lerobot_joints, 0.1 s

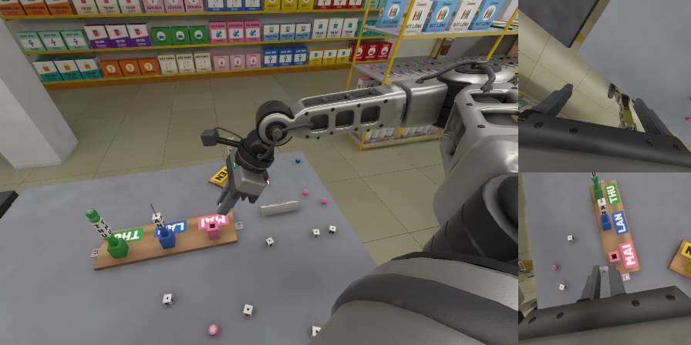R joints 91 72 -101 125 -90 52 -11, 394 -190 146, 23 44 -87, 88 -47 0, 15. L joints 99 78 -93 110 -86 95 -147, 385 371 202, 0 0 -100, 0 -100 0, 110. Torso joints 469. Base. Camera 106 -54 501, 59 -48 -65, -63 -78 0
{"right_j1.pos": 90.9, "right_j2.pos": 71.9, "right_j3.pos": -100.9, "right_j4.pos": 125.1, "right_j5.pos": -90.1, "right_j6.pos": 52.3, "right_j7.pos": -10.8, "right_grip.pos": 14, "left_j1.pos": 98.8, "left_j2.pos": 77.6, "left_j3.pos": -92.6, "left_j4.pos": 110.1, "left_j5.pos": -86.2, "left_j6.pos": 94.9, "left_j7.pos": -147.3, "left_grip.pos": 100, "t1.pos": 469.4, "forward.pos": 0.0, "left.pos": 0.0, "turn_left.pos": 0.0}

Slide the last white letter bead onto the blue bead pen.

{"right_j1.pos": 96.4, "right_j2.pos": 61.4, "right_j3.pos": -102.3, "right_j4.pos": 120.0, "right_j5.pos": -87.8, "right_j6.pos": 53.1, "right_j7.pos": -5.5, "right_grip.pos": 0, "left_j1.pos": 99.2, "left_j2.pos": 77.5, "left_j3.pos": -92.3, "left_j4.pos": 109.9, "left_j5.pos": -85.8, "left_j6.pos": 95.7, "left_j7.pos": -147.4, "left_grip.pos": 100, "t1.pos": 464.5, "forward.pos": 0.0, "left.pos": 0.0, "turn_left.pos": 0.0}
